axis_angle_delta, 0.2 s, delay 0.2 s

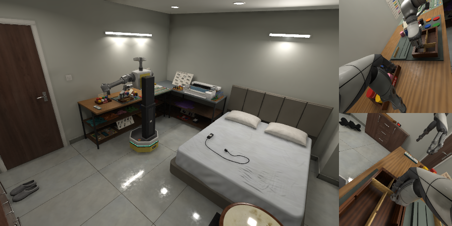R 486 81 60, -3 0 -100, -5 100 0, 0, tips 18 44 134, 25 60 134, 6 59 132, -11 43 72. L 490 361 182, 0 0 -100, -69 72 0, 104, tips 9 10 133, 25 -112 135, 6 -113 135, -11 -113 131. Base. Camera -1954 1803 1179, 55 -72 -43, -78 -63 5

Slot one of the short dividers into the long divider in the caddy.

right position: 0.0 0.0 -1.1; rotation: 0.00 1.00 0.00 0.3; thumb: 0.4 2.0 -0.9; index: -0.2 -0.9 -0.4; middle: 0.0 -0.8 -0.4; ring: 0.0 0.0 0.0
left position: 0.0 0.0 0.0; thumb: 0.0 0.0 0.0; middle: 0.0 0.0 0.0
